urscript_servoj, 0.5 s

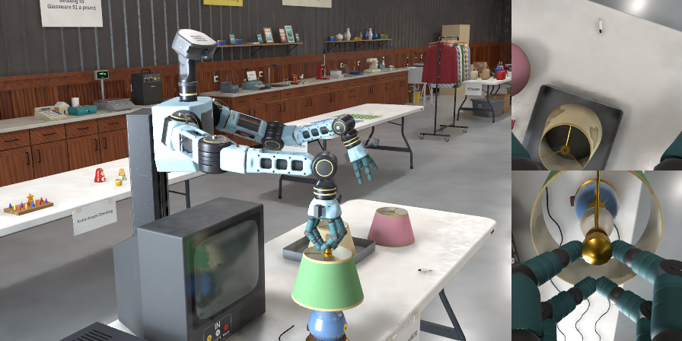R joints 79 60 -80 58 -95 87 -158, 536 -503 306, 0 0 -100, 91 -42 0, 21, tips 19 -18 130, 19 19 130, -19 5 126, -19 -7 126. L joints 65 14 -47 60 -141 80 -70, 693 129 342, 45 -8 -89, -17 -99 0, 112, tips 19 94 113, 19 -94 113, -19 -94 113, -19 93 114. Torso joints 826. Base. Camera 554 -2039 857, -13 97 -22, 99 13 -2
servoj([1.3720, 1.0458, -1.3961, 1.0075, -1.6596, 1.5145, -2.7551]) # right
rq_move(208) # right
set_thumb([0.019, -0.018, 0.130]) # right
set_index([0.019, 0.019, 0.130]) # right
set_middle([-0.019, 0.005, 0.126]) # right
set_ring([-0.019, -0.007, 0.126]) # right
servoj([1.1306, 0.2419, -0.8118, 1.0510, -2.4523, 1.3976, -1.2153]) # left
rq_move(0) # left
set_thumb([0.019, 0.094, 0.113]) # left
set_index([0.019, -0.094, 0.113]) # left
set_middle([-0.019, -0.094, 0.113]) # left
set_ring([-0.019, 0.093, 0.114]) # left
set_torso([0.826])
set_base([0.000, 0.000, 0.0000])

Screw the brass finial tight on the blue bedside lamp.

servoj([1.3851, 1.0882, -1.4344, 1.0991, -1.6378, 1.5054, -2.0492]) # right
rq_move(242) # right
set_thumb([0.018, -0.003, 0.125]) # right
set_index([0.019, -0.005, 0.120]) # right
set_middle([-0.019, -0.006, 0.121]) # right
set_ring([-0.019, 0.005, 0.121]) # right
servoj([1.1299, 0.2423, -0.8116, 1.0507, -2.4521, 1.3965, -1.2160]) # left
set_thumb([0.019, 0.095, 0.112]) # left
set_index([0.019, -0.095, 0.112]) # left
set_middle([-0.019, -0.095, 0.112]) # left
set_ring([-0.019, 0.094, 0.113]) # left
set_base([0.000, 0.000, 0.0001])
